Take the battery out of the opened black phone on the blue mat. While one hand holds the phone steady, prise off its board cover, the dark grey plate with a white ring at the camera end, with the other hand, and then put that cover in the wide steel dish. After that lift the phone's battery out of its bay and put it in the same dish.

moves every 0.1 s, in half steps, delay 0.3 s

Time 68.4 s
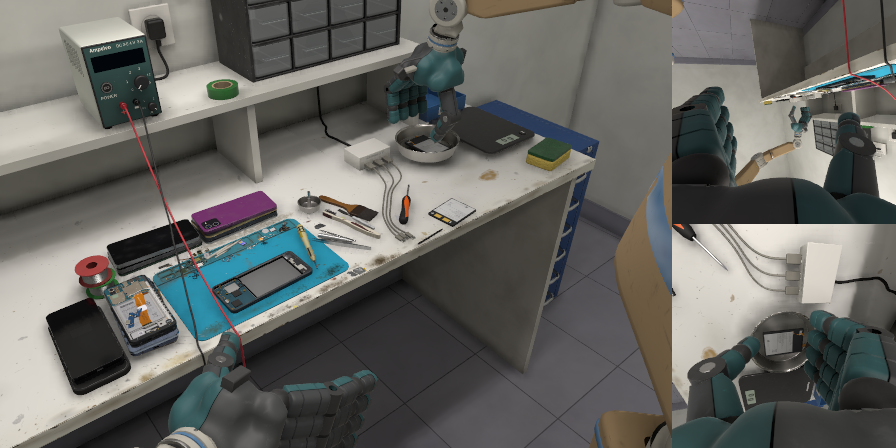C535 R543633537488598518442478579070t500450680i543546683m514546683r486546683l457546683e618546480 L481641365540540583413488548156t500597680i543407683m514407683r486407683l457407683e534610285

R474484452
R493492483
hold
R504496498
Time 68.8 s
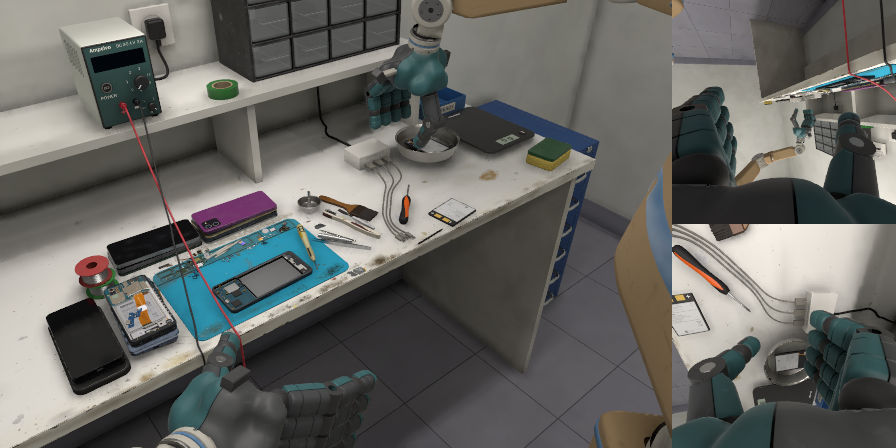C535 R531629520488598517442479579070t500450680i543546683m514546683r486546683l457546683e616545481 L481641365540540583413488548156t500597680i543407683m514407683r486407683l457407683e534610285

hold
hold
hold
hold
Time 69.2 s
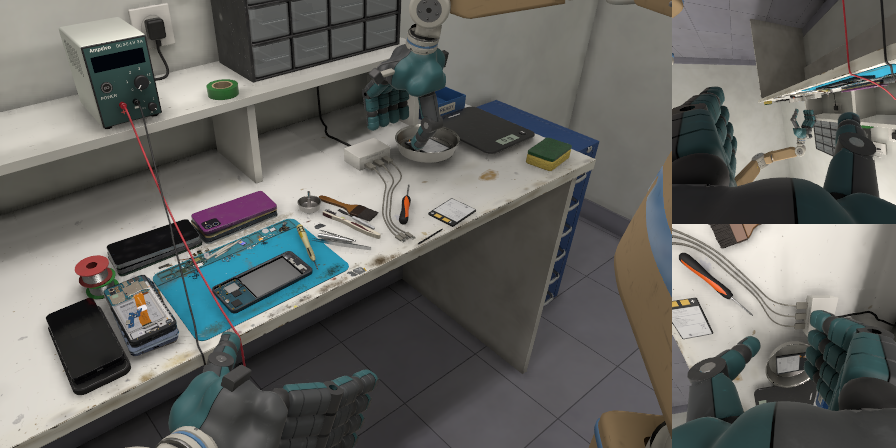C535 R531629520488598517442479579070t500450680i543546683m514546683r486546683l457546683e616545481 L481641365540540583413488548156t500597680i543407683m514407683r486407683l457407683e534610285

hold
hold
hold
hold
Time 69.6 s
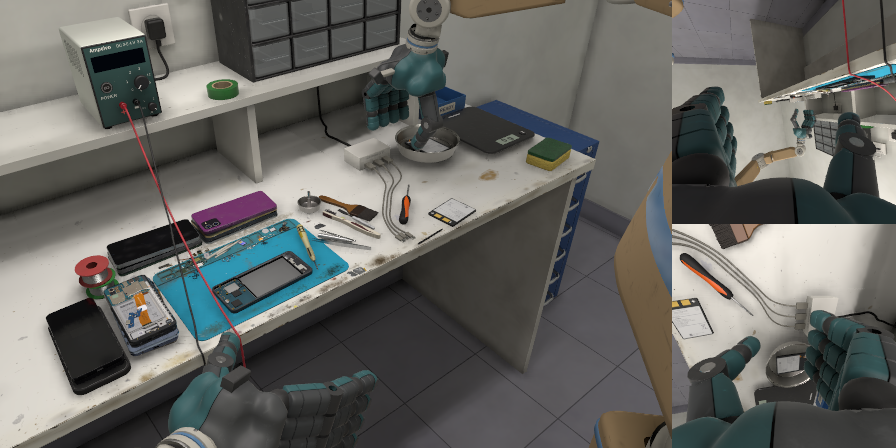C535 R531629520488598517442479579070t500450680i543546683m514546683r486546683l457546683e616545481 L481641365540540583413488548156t500597680i543407683m514407683r486407683l457407683e534610285

hold
hold
hold
hold
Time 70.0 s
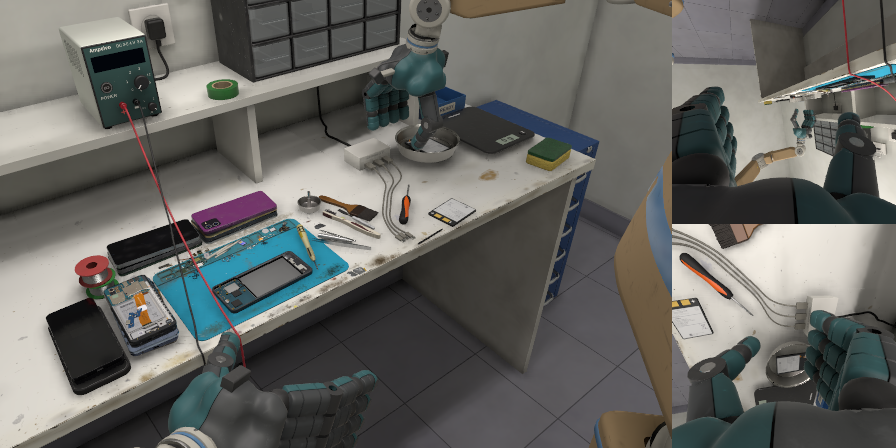C535 R531629520488598517442479579070t500450680i543546683m514546683r486546683l457546683e616545481 L481641365540540583413488548156t500597680i543407683m514407683r486407683l457407683e534610285

done
